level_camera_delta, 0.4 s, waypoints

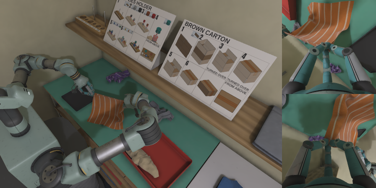R -40 879 782, -33 74 58, -94 -33 -11, 0, tips 0 -8 144, 3 5 143, -6 0 141. L -273 879 846, 51 86 -7, -83 47 -30, 1, tips 0 7 147, 8 3 148, 6 -8 143. Base. Camera 1043, 4 71 70, 100 -6 0

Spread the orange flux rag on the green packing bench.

R509530531508502499519t500518488i478485480m523491482 L508529531500500500540t500473481i462514467m520523476 B500500500
